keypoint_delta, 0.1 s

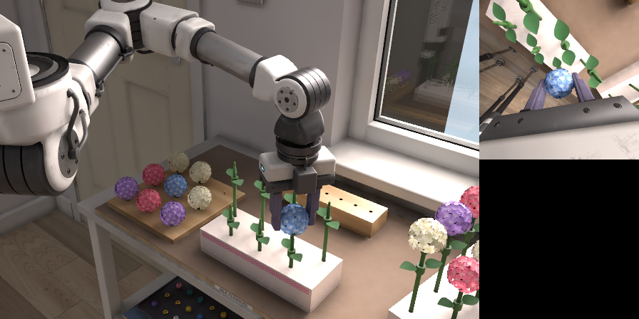R 89 488 681, 0 100 0, 97 0 25, 49. Base. Camera 1408, 0 48 88, 100 0 0

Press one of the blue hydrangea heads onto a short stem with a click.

R500505500505500501495500499
